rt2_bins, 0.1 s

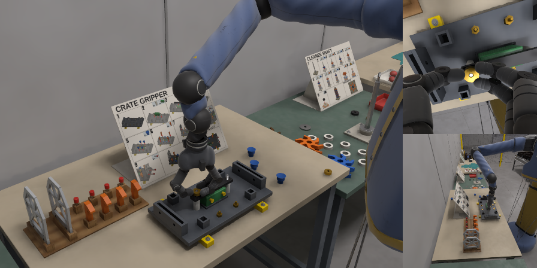R 619 -173 94, 3 -4 -100, -75 -66 1, 15, tips 0 -20 158, 15 17 159, -15 18 159. Base. Camera 273 826 919, 27 -82 -50, -95 -32 1

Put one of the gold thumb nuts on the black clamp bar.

0 128 128 128 128 128 91 255 128 128 128 128 128 128 128 128 128 128 128 128
